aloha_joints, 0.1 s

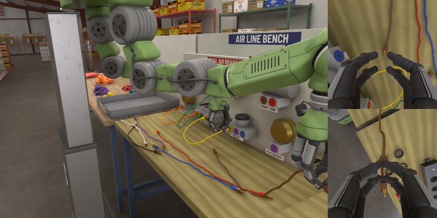R joints 69 23 59 27 54 -140 7, 280 -701 1064, 0 0 -100, 93 -38 0, 0, tips 19 -6 147, 18 8 148, -18 9 148, -18 -8 148. L joints -35 13 56 25 38 -114 57, 505 -99 934, 0 0 -100, -96 28 0, 18, tips 19 17 147, 18 -17 147, -18 -17 147, -18 17 147. Torso joints 808. Base. Camera -198 -974 1360, 42 86 -28, 89 -45 -4
[-0.610, 0.229, 0.970, 0.434, 0.659, -1.997, 0.988, 0.14, 0.019, 0.017, 0.147, 0.018, -0.017, 0.147, -0.018, -0.017, 0.147, -0.018, 0.017, 0.147, 1.196, 0.401, 1.028, 0.477, 0.941, -2.439, 0.128, 0.00, 0.019, -0.006, 0.147, 0.018, 0.008, 0.148, -0.018, 0.009, 0.148, -0.018, -0.008, 0.148, 0.808, 0.000, 0.000, 0.000]

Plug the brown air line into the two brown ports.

[-0.629, 0.237, 0.903, 0.444, 0.623, -1.928, 0.919, 0.15, 0.019, 0.017, 0.146, 0.018, -0.017, 0.146, -0.018, -0.017, 0.147, -0.018, 0.018, 0.147, 1.196, 0.403, 1.026, 0.476, 0.941, -2.438, 0.127, 0.00, 0.019, 0.013, 0.137, 0.018, -0.019, 0.132, -0.018, -0.020, 0.132, -0.018, 0.020, 0.132, 0.808, 0.000, 0.000, 0.000]
